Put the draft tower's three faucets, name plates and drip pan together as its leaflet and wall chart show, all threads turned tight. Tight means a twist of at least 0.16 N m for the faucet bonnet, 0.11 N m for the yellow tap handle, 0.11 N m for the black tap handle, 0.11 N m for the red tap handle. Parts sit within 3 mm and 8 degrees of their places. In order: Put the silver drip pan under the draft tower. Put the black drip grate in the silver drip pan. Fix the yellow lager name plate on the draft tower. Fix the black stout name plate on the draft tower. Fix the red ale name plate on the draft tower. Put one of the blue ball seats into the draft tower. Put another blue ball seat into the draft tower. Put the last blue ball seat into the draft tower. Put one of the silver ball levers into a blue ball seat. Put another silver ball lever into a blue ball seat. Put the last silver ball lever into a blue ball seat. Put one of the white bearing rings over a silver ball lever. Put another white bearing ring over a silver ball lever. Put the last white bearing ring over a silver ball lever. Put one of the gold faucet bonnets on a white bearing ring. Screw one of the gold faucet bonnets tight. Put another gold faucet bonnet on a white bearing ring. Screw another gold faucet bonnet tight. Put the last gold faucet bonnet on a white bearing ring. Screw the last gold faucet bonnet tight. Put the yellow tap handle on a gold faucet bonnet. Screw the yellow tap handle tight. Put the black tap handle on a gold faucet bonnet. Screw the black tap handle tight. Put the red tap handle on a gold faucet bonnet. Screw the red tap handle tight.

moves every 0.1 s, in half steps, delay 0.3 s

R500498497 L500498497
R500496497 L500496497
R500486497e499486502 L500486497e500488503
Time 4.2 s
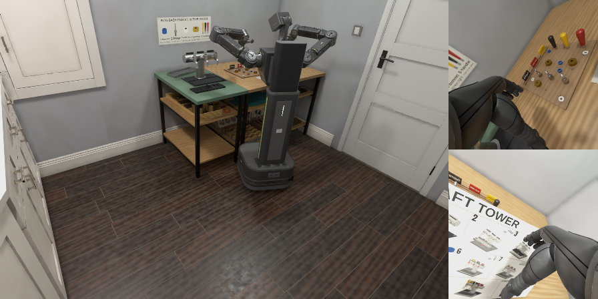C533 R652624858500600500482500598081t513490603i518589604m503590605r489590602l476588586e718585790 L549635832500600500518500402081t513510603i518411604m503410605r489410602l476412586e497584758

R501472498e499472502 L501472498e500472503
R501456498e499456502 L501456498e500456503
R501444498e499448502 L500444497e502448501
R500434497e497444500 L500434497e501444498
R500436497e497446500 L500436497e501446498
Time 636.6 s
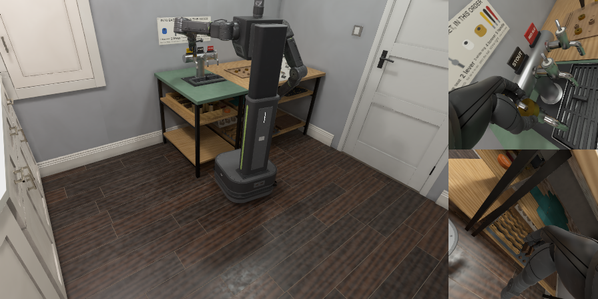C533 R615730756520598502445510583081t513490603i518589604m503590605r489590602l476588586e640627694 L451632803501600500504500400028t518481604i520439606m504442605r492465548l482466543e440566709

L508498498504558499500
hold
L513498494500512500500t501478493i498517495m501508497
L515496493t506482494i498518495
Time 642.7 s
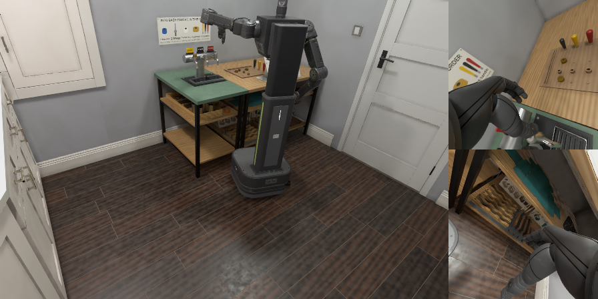C533 R662730759519598498460510591081t513490603i518589604m503590605r489590602l476588586e673626694 L510610835500600500494500400047t512491605i520431606m505431605r492466556l482467550e479555742

B526455463
B528453461
B527456463
B522464470
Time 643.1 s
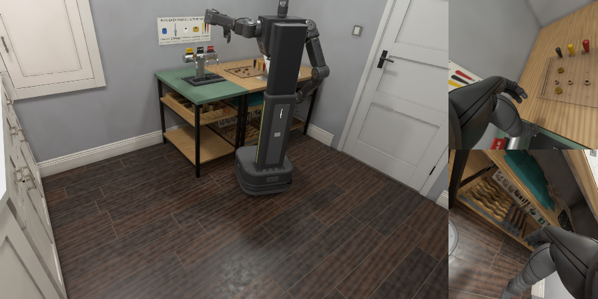C533 R674729764520598497467510594081t513490603i518589604m503590605r489590602l476588586e681626698 L526611849502600500488501401047t512491605i520431606m505431605r492466556l482467550e489555756

B515476480
B506490491
hold
hold
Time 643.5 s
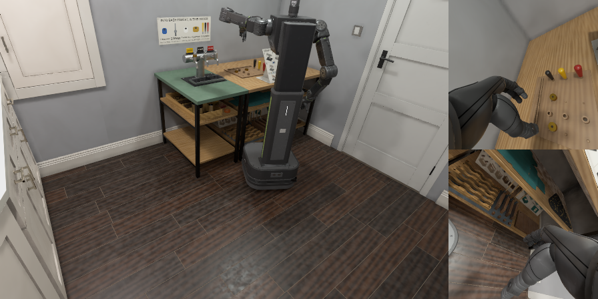C533 R695730772519598494476510597081t513490603i518589604m503590605r489590602l476588586e695626705 L558611872500600500478500402047t512491605i520431606m505431605r492466556l482467550e511555783

hold
L505500504
hold
hold
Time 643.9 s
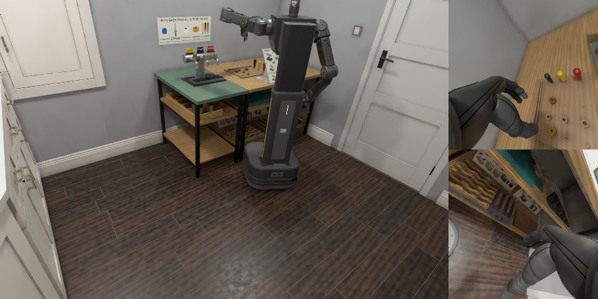C533 R696729771519598495477510597081t513490603i518589604m503590605r489590602l476588586e697626705 L558610872501600500477501403047t512491605i520431606m505431605r492466556l482467550e514555786

hold
hold
hold
hold
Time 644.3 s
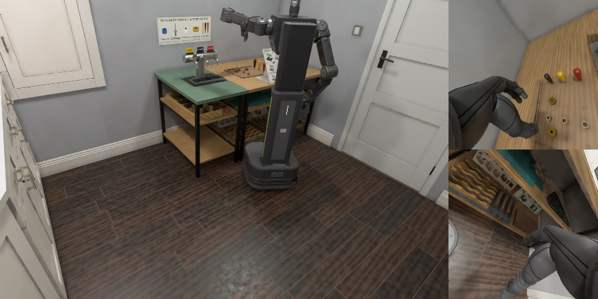C533 R696730772519598494477510597081t513490603i518589604m503590605r489590602l476588586e697626705 L559611873501600500477500403047t512491605i520431606m505431605r492466556l482467550e514555787

hold
R502504499 L502502499
R500516497e500518500 L500516497e500518500
R500536497e500536500 L500534497e500536500
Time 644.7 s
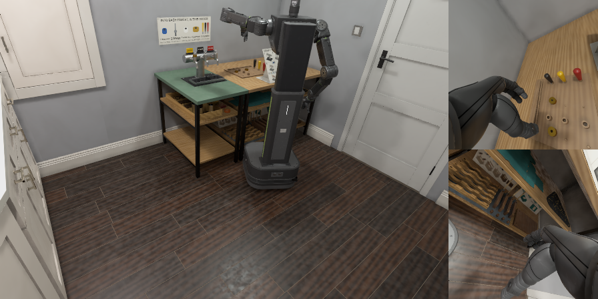C533 R696730772519598495477510597081t513490603i518589604m503590605r489590602l476588586e697626705 L559611873501600500477500403047t512491605i520431606m505431605r492466556l482467550e514555787

R500552500e498552501 L500552497e500552500
R500560500e498558504 L502560499e500558500
R500560500e498558504 L502560499e500558500
R499552498e502552499 L500550497e500554500
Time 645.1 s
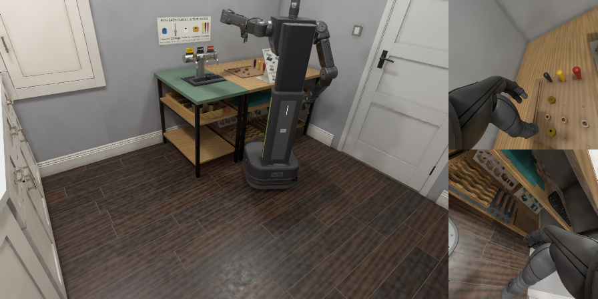C533 R696733771519598495477510597081t513490603i518589604m503590605r489590602l476588586e697629706 L559614873501600500477500403047t512491605i520431606m505431605r492466556l482467550e514557787

R500534497e502538493 L500532497e500540500
hold
R502504499
hold
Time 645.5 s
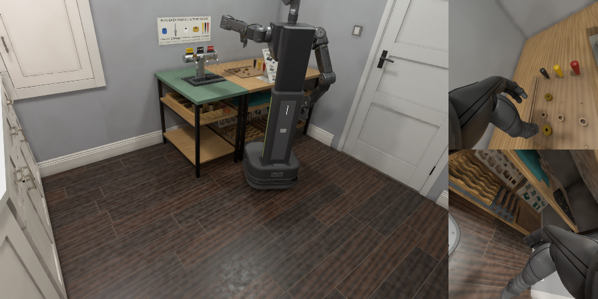C533 R696743772519598494477510597081t513490603i518589604m503590605r489590602l476588586e697639706 L559624873501600500477500403047t512491605i520431606m505431605r492466556l482467550e514567787

hold
hold
L497516502500492500500
L491536507500484500500
L481566515500476500500
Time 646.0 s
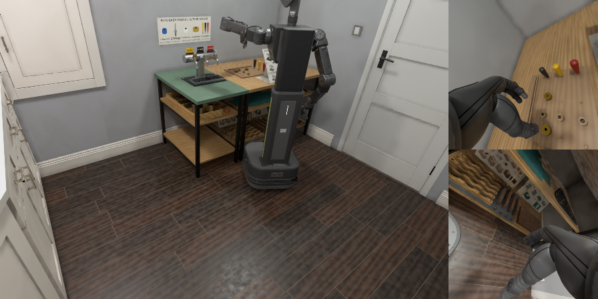C533 R696744772519598495477510597081t513490603i518589604m503590605r489590602l476588586e697641705 L559625873501600500477500403047t512491605i520431606m505431605r492466556l482467550e514570787

L473590521500470500500
L468608524501466502500
L467618526501464502500e529548531
L467620526501462502500
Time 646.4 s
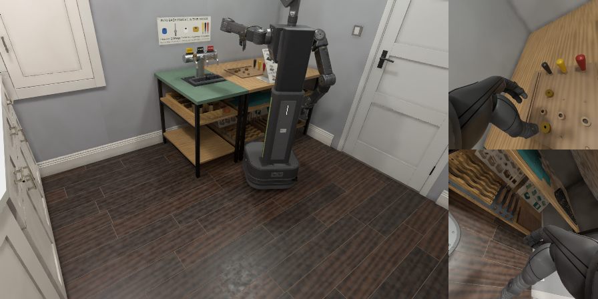C533 R696744772519598495477510597081t513490603i518589604m503590605r489590602l476588586e697641705 L556635875501600500489500401047t512491605i520431606m505431605r492466556l482467550e516574789

L467616526501458502500
L470606523501456502500
L473594521501454502500
L479576516501458502500
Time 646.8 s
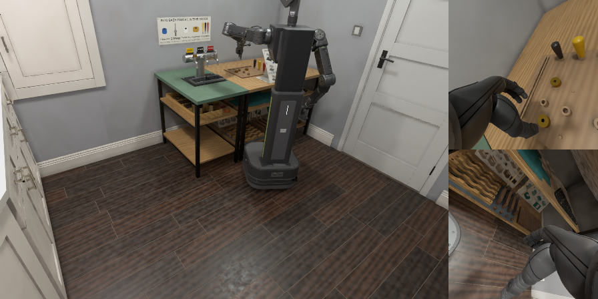C533 R696744772519598495477510597081t513490603i518589604m503590605r489590602l476588586e697641705 L551652879501600499508499400047t512491605i520431606m505431605r492466556l482467550e519580793

L484560512501460502500
L491544507501464502500
L494530505501470502500
L497520502501476502500
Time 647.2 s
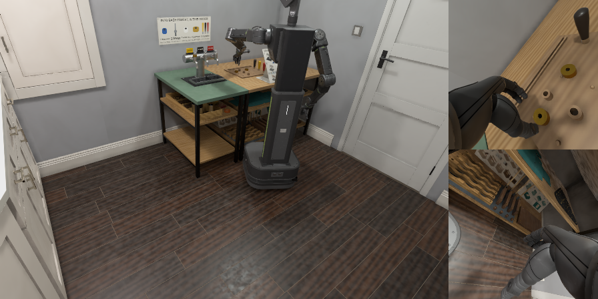C533 R696744772519598495477510597081t513490603i518589604m503590605r489590602l476588586e697641705 L547668883501600499532499405047t512491605i520431606m505431605r492466556l482467550e526590797

L497514500501482502500
L500508500501488502500
hold
L499500498
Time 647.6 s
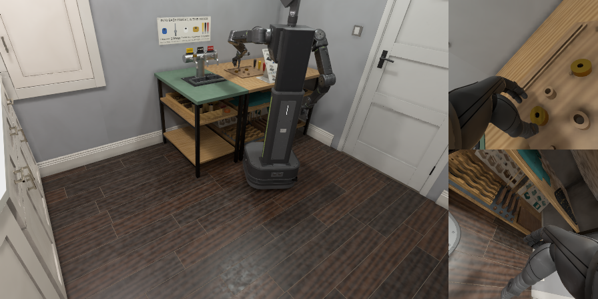C533 R696744772519598495477510597081t513490603i518589604m503590605r489590602l476588586e697641705 L546674884500600500549500413047t512491605i520431606m505431605r492466556l482467550e532596800

hold
hold
hold
L502514499
L502528499502500499500e515514506
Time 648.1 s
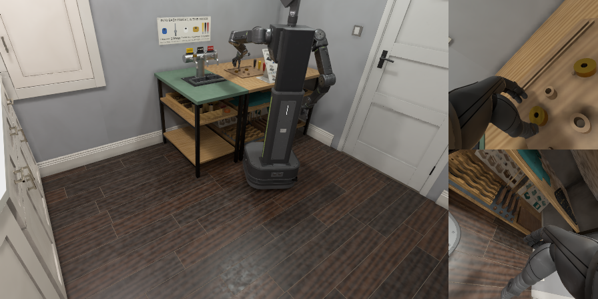C533 R696744772519598495477510597081t513490603i518589604m503590605r489590602l476588586e697641705 L545674884500600500552500414047t512491605i520431606m505431605r492466556l482467550e533596801

L502538499
L500538497
L500532497500500500500
L500526497
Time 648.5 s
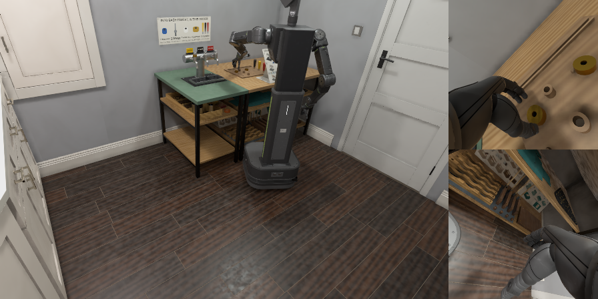C533 R696744772519598495477510597081t513490603i518589604m503590605r489590602l476588586e697641705 L545677884500600500552500414047t512491605i520431606m505431605r492466556l482467550e534597801

L502516499
L500510497
L500504497
hold
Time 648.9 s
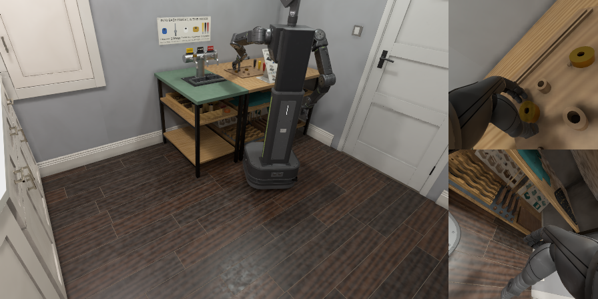C533 R696744772519598495477510597081t513490603i518589604m503590605r490590602l476588586e697641705 L545683884500600500551500414047t512491605i520431606m505431605r492466556l482467550e537601801

hold
Lt501498500i500503500m500503500
Lt501496500i500505500m500505500
Lt500495500i500505500
Lt500496500i500506500m500505500
Lt500496500i500506500m500505500
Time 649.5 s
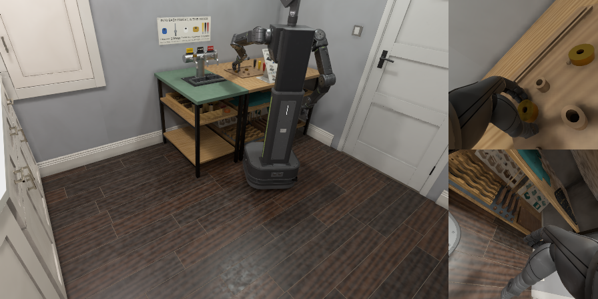C533 R696744772519598495477510597081t513490603i518589604m503590605r489590602l476588586e697641705 L545684884500600500551500414046t512490605i520432606m505432605r492466556l482467550e537602801

Lt500495500i500506500m500505500
Li500507500m500505500
Lt500499500i500503500m501500500
Lt501492499i499505499m500503499r500500499l500500499
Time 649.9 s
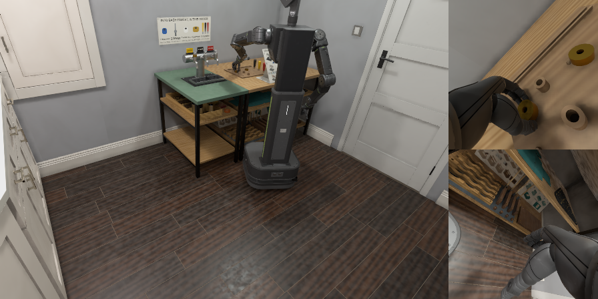C533 R696744772519598495477510597081t513490603i518589604m503590605r489590602l476588586e697641705 L545684884500600500551500414034t513485605i520439606m505438605r492466556l482467550e537602801

Lt501485497i498507498m500505498r500500497l500500498
Lt502481495i498509497m500507497l501500498
Ll501499498
Lt502482495i499511497m500509497r500500498l501499498
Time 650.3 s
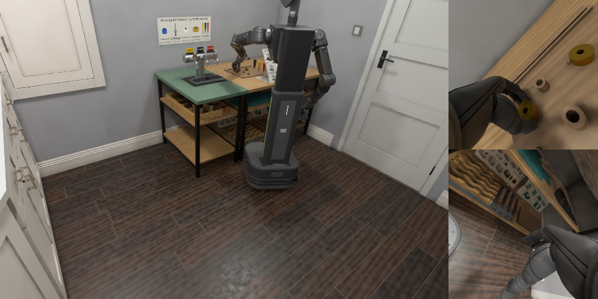C533 R696744772519598495477510597081t513490603i518589604m503590605r489590602l476588586e697641705 L545684884500600500552500414031t513485605i521441606m505440605r492466556l482467550e537602801

Lm500509498r500500498l500500498
Lt501482496r500500498l500500498
hold
Lt502482496r499500498l500500498
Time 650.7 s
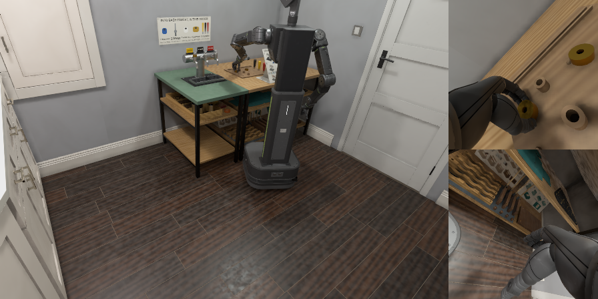C533 R696744772519598495477510597081t513490603i518589604m503590605r489590602l476588586e697641705 L545684884500600500551500414029t513483604i520441606m505440605r492466553l483467547e537602801

L499490498
L500482497r500500498l500499498
L500470497
L502464499
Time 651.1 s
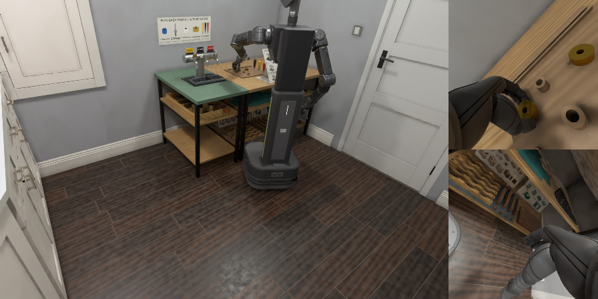C533 R696744772519598495477510597081t513490603i518589604m503590605r489590602l476588586e697641705 L545684884500600500551500414029t512483604i521442606m505441605r492466550l482467545e537602801

L500458500r500499499l500499499
L499460498
L500470497
hold
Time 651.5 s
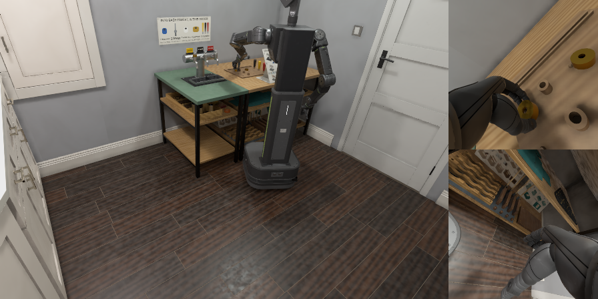C533 R696744772519598495477510597081t513490603i518589604m503590605r489590602l476588586e697641705 L545680884500600500552500414029t513483604i521442606m505441605r492466548l482466543e535599801

Lr499499499
hold
hold
R500496500 L499494498
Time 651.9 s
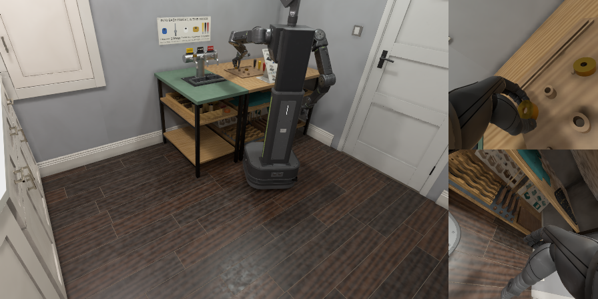C533 R696744772519598495477510597081t513490603i518589604m503590605r489590602l476588586e697641705 L545675884500600500552500414029t513483604i521442606m505441605r492465548l482465543e533596800

R500488500e500488500 L499486498e502484503
R502476499e500476503 L500474497e502472503
R500462497e500460503 L502460499e504458502
R500448497e500450500 L502448499e501450502
R499436498e502442496 L500436497e497442500
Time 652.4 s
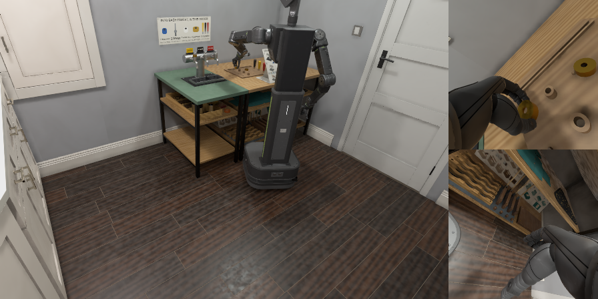C533 R696744772519598494477510597081t513490603i518589604m503590605r490590602l476588586e697641705 L545674884500600500552500414029t513483604i521442606m505441605r491464547l482465542e533596800

R500432500e502440493 L500430497e497438500
R500438500e502442496 L500434497e497440500
R502444499e502446499 L502440499e500444500
R502448499e501448502 L502448499t503482496r500499500e501450502
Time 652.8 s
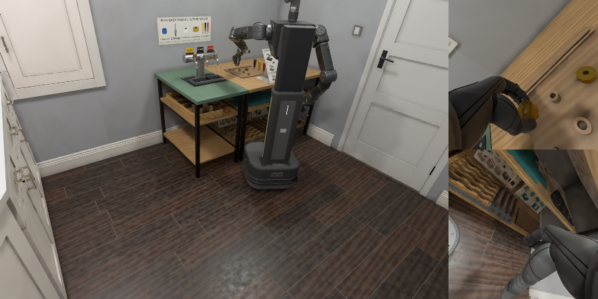C533 R696734772519598495477510597081t513490603i518589604m503590605r489590602l476588586e697630704 L545665884500600500552500414029t513483604i521442606m505441605r491464547l482465542e533585801

R502448499e500448500 L500448500e501450502
R499450498e498450501 L500450497e501450502
R499448498e500450500 L500446497e500448500
R499450498e500450503 L500448497e500450500
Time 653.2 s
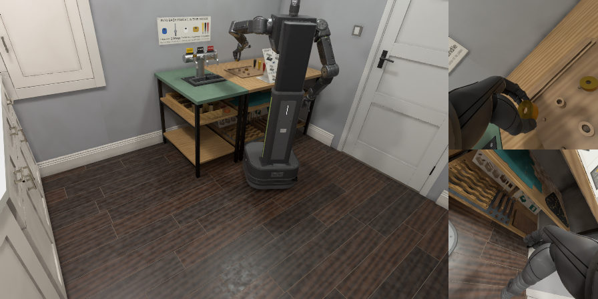C533 R696726772519598494477510597081t513490603i518589604m503590605r489590602l476588586e698623704 L545656884500600500552500414029t513483604i521442606m505441605r491464547l482465542e533578801

R502446499e500448500 L500446497e500448500
R502448499e500448500 L500446497e500450500
R502450499e498450501 L500448497e501450502
R499450498e500450503 L499448498e503450500
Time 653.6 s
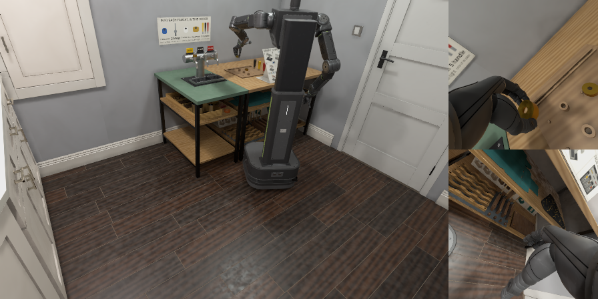C533 R696717772519598494477510597081t513490603i518589604m503590605r489590602l476588586e698615704 L545647884500600500551500414029t514483605i521442606m505441605r491464547l482465542e533569801

R499448498e500448503 L499448498e503448500
R499448498e500446503 L502446499e503448500
R502454499e499450506 L502452499e504450502
R502464499e497458510 L500462497e506460501
